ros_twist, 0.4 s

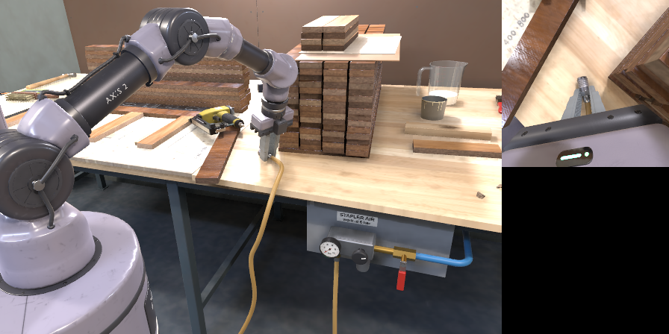R 575 335 796, -1 30 -96, 98 21 5, 19. Camera 154 -618 1259, 32 84 -43, 92 -39 -6

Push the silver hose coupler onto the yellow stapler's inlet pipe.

twist: {linear: {x: 0.005, y: 0.003, z: 0.045}, angular: {x: 0.00, y: -0.25, z: -0.07}}
gripper: {position: 0.000}
